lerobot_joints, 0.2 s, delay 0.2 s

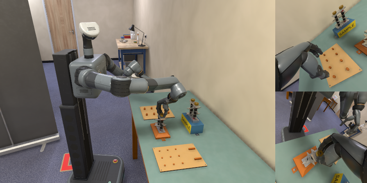R joints 81 56 -81 83 132 -82 -94, 549 -146 159, 0 0 -100, -65 76 0, 20, tips 16 28 123, 25 65 124, 6 64 124, -13 42 56. L joints 24 44 -39 144 18 -113 75, 446 136 204, 0 -1 -100, -97 -25 0, 67, tips 17 -6 124, 27 -89 125, 6 -88 125, -13 -40 67. Torso joints 665. Base. Camera 478 -1142 754, -8 91 -40, 100 9 0
{"right_j1.pos": 81.1, "right_j2.pos": 55.9, "right_j3.pos": -80.6, "right_j4.pos": 82.6, "right_j5.pos": 132.5, "right_j6.pos": -81.9, "right_j7.pos": -93.8, "right_grip.pos": 21, "right_thumb_x.pos": 16.4, "right_thumb_y.pos": 28.1, "right_thumb_z.pos": 123.1, "right_index_x.pos": 25.2, "right_index_y.pos": 65.4, "right_index_z.pos": 124.5, "right_middle_x.pos": 5.6, "right_middle_y.pos": 63.9, "right_middle_z.pos": 124.4, "right_ring_x.pos": -13.5, "right_ring_y.pos": 41.8, "right_ring_z.pos": 56.5, "left_j1.pos": 24.5, "left_j2.pos": 43.6, "left_j3.pos": -39.2, "left_j4.pos": 144.0, "left_j5.pos": 17.8, "left_j6.pos": -112.8, "left_j7.pos": 74.6, "left_grip.pos": 69, "left_thumb_x.pos": 17.0, "left_thumb_y.pos": -5.6, "left_thumb_z.pos": 123.8, "left_index_x.pos": 27.4, "left_index_y.pos": -89.2, "left_index_z.pos": 124.8, "left_middle_x.pos": 5.6, "left_middle_y.pos": -88.3, "left_middle_z.pos": 124.6, "left_ring_x.pos": -13.1, "left_ring_y.pos": -40.4, "left_ring_z.pos": 66.7, "t1.pos": 665.1, "forward.pos": 0.0, "left.pos": 0.0, "turn_left.pos": 0.0}

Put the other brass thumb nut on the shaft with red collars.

{"right_j1.pos": 83.9, "right_j2.pos": 72.1, "right_j3.pos": -89.0, "right_j4.pos": 104.4, "right_j5.pos": 126.3, "right_j6.pos": -47.1, "right_j7.pos": -52.0, "right_grip.pos": 6, "right_thumb_x.pos": 17.1, "right_thumb_y.pos": 40.4, "right_thumb_z.pos": 120.0, "right_index_x.pos": 25.2, "right_index_y.pos": 59.5, "right_index_z.pos": 123.1, "right_middle_x.pos": 5.6, "right_middle_y.pos": 57.4, "right_middle_z.pos": 121.6, "right_ring_x.pos": -13.3, "right_ring_y.pos": 41.8, "right_ring_z.pos": 56.4, "left_j1.pos": 24.4, "left_j2.pos": 43.6, "left_j3.pos": -39.5, "left_j4.pos": 143.8, "left_j5.pos": 17.6, "left_j6.pos": -112.6, "left_j7.pos": 74.7, "left_grip.pos": 39, "left_thumb_x.pos": 17.0, "left_thumb_y.pos": -19.4, "left_thumb_z.pos": 123.8, "left_index_x.pos": 26.0, "left_index_y.pos": -74.5, "left_index_z.pos": 124.8, "left_middle_x.pos": 5.6, "left_middle_y.pos": -73.6, "left_middle_z.pos": 124.6, "left_ring_x.pos": -13.3, "left_ring_y.pos": -40.3, "left_ring_z.pos": 65.9, "t1.pos": 666.4, "forward.pos": 0.0, "left.pos": 0.0, "turn_left.pos": 0.0}
